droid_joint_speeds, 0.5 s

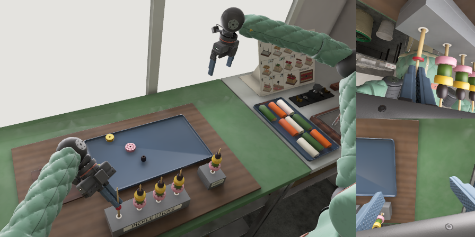R joints 131 50 -112 95 -64 98 -138, 762 -336 1198, 0 0 -100, 0 -100 0, 110. L joints 118 53 -122 104 151 -106 61, 604 289 1013, -79 -21 -57, 26 -97 0, 4. Torso joints 543. Base. Camera 208 533 1809, 48 -56 -67, -68 -72 12

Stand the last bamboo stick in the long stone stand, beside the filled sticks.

[0.00, 0.00, 0.00, 0.00, 0.00, 0.00, 0.00, 0.00, -0.06, 0.00, 0.00, 0.01, -0.05, 0.04, -0.02, 0.97, 0.000, 0.000, 0.000, 0.000]
